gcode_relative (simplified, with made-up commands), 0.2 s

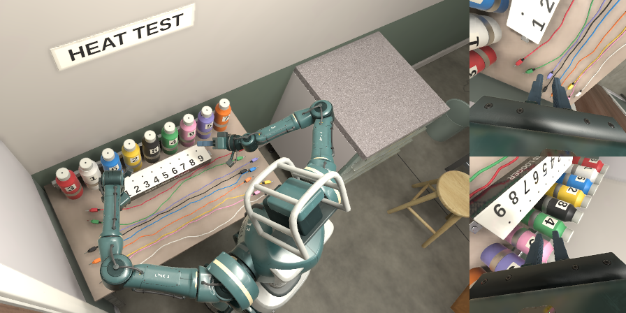R 513 -137 165, 73 51 -46, 3 64 77, 19. L 535 278 171, 0 11 -99, -100 -5 -1, 19. Base. Camera 47 435 1545, 21 -41 -89, -71 -69 15

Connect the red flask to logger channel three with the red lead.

T1 G91 G1 X-1.8 Y-20.1 Z-19.9 A-1.2 B7.7 C-12.0 S19.4
T2 G91 G1 X7.1 Y5.1 Z-13.3 A2.2 B-0.8 C-6.1 S19.2
